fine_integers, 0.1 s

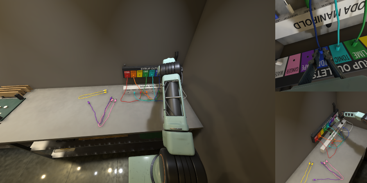R 848 -165 185, 63 0 -78, 0 100 0, 14. Base. Head -4 44. Camera 1 129 757, 72 -5 -69, -7 -100 0
84771,-16506,18516,33,24652,54,1433,0,0,0,-690,7671

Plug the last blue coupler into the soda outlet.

85676,-16468,18716,131,24390,-6,0,7,1,1,-661,7694
